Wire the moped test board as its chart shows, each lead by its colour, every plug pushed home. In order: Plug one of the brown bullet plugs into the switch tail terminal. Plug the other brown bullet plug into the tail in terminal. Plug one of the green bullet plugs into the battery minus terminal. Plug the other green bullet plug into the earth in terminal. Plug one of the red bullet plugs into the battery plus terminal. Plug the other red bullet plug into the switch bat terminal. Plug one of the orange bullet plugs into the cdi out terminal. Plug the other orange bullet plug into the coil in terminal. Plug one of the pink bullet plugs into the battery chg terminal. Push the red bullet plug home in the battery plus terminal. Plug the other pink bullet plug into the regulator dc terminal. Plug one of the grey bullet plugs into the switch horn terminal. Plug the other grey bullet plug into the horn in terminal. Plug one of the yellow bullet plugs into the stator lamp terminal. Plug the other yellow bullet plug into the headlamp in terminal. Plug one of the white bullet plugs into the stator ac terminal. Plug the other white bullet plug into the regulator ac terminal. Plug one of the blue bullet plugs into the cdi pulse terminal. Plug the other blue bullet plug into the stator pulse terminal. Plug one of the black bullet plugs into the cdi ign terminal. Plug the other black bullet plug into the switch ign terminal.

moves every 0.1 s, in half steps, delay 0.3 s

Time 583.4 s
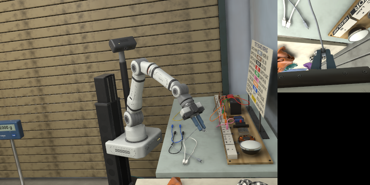C514 R560640585534573441593484533011e490572695

R479364557508520458500
R476366559508520458500
R477366558509522456500
R480364555509522456500
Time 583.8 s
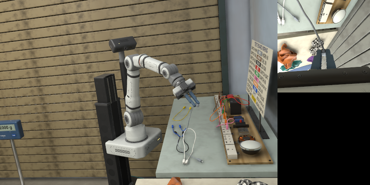C514 R556610595545565439588457519011e480567710

R483362549508520458500
R486362542508520458500
R486360537508520458500
R488358532507520459500
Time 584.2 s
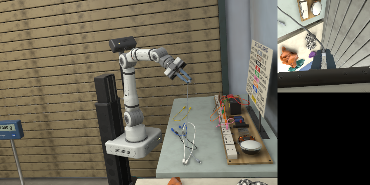C514 R551582607554553435572431503011e471565723

R489356526506520461500
R494356519507518464500
R495358515506516467500
R495368511504514471500
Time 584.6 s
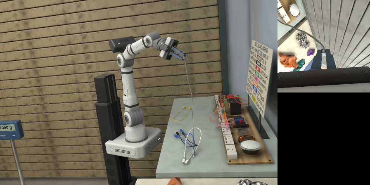C514 R548552615558540430547413489011e468565729

R498386505503510477500
R499418502503506484500
R500450500500504491500
R499476502
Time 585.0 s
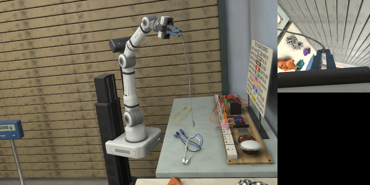C514 R547523619558530424524405481011e472565722

hold
hold
hold
hold
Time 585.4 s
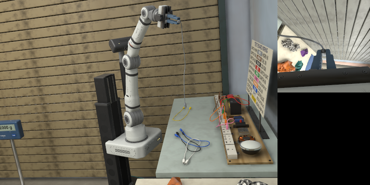C514 R547511619557526422516404479011e478566714

hold
hold
R501500512
R502504529501500498500
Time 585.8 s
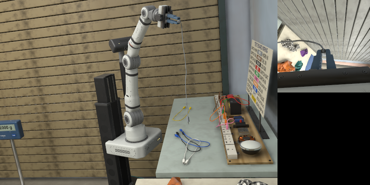C514 R547511619557526422516404479011e478566714

R506508562
R508514586
R511520610504500500500
R513526619507500499500
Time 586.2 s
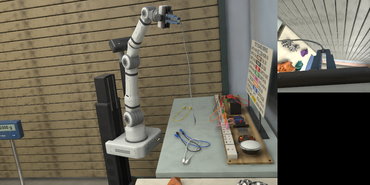C514 R547511621557526422516403479011e476565717

R519524624512500499500
R526520623517498497500
R532518621521498496500
R535520623521498496500
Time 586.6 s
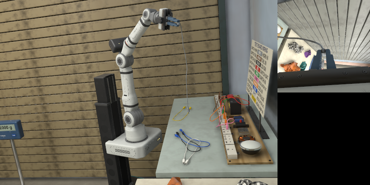C514 R549515643557527422515404477011e465565731

R535526625521498496500
R534534622524498495500
R530542620524500495500
R531550619524500495500
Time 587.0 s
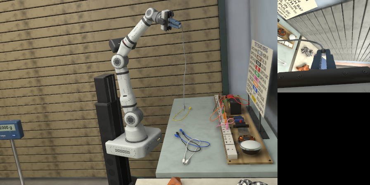C514 R555519669558535426512407466011e458565731

R530560616526498496500
R530570610527498494500
R535582599527498494500
R543592587526498496500
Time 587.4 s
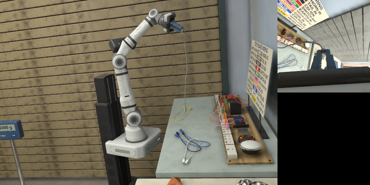C514 R561527694560543433508413452011e458565726

R552600566528498497500
R558606547527500494500
R559612530527500494500
R557618521524498495500
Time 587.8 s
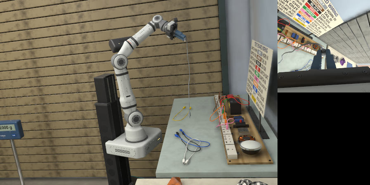C514 R568543715563552442505422437011e458565724

R548620519524498495500
R543622521522500494500
R534624526522500494500
R527626532524498495500
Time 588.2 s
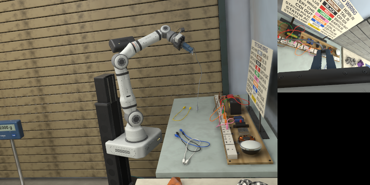C514 R579567723565559452503435424011e458565724

R518624539529498493500
R513618545532498492500
R510600551532500492500
R515578555531500494500
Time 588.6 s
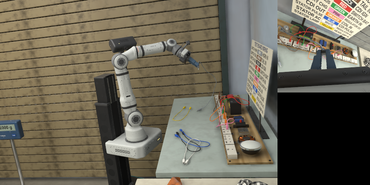C514 R587593728567563462500448415011e458565724

R541558560527498494500
R570548564524498495500
R589548570522498494500
R596552571522500494500
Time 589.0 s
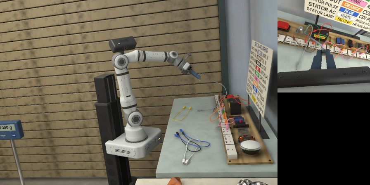C514 R590614738571566477498469405011e459565725

R594556570520500494500
R594562570518498493500
R588568567518498493500
R584578561516498494500
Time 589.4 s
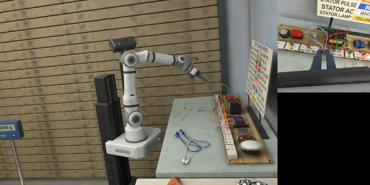C514 R606625752573567488498485401011e477565730

R573588552510500498500
R559594544505500498500
R540586529
R521572516
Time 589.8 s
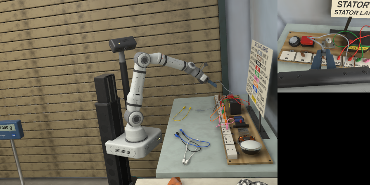C514 R625640766576565497498498400011e498569738

R506550507
R493532506
R483516503
R477504503
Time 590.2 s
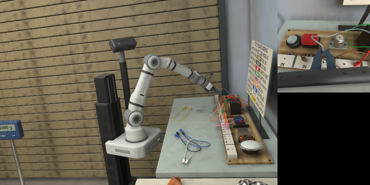C514 R634658773576565499498500400011e512576744

R484500502
hold
hold
hold
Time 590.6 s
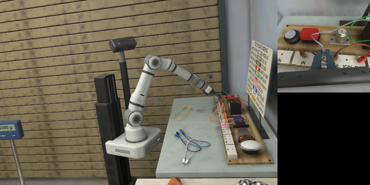C514 R631662774576565499498500400011e512576745

R504502500
R511506500
R508506501
R497502501
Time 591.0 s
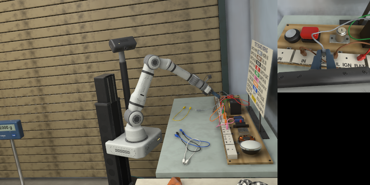C514 R630662774576565499498500400011e511576745

R478500506
R462500507
R457500509
R462498507
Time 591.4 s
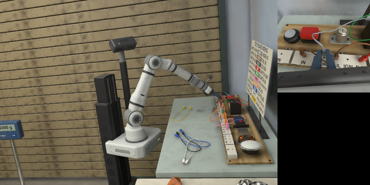C514 R632663774576565499498500400011e512576745

R479500504
R496500500
R519498495
R538494493
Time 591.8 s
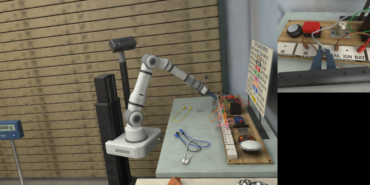C514 R623663776576565499498500400011e507574745

R541494492
R531496494
R517496497
hold
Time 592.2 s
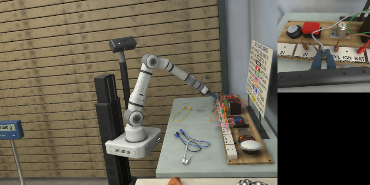C514 R626663775576565499498500400011e509575745

hold
hold
hold
R499502502
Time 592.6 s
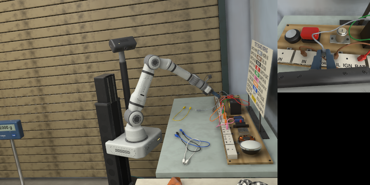C514 R631662775576565499498500400011e512576745

R499504502
R500508500
R500510500
R500512500
R500512500
R500514500
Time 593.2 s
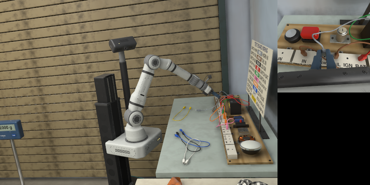C514 R630663775576565499498500400011e512576745

R502514501
R502516501
R502514501
R504520500
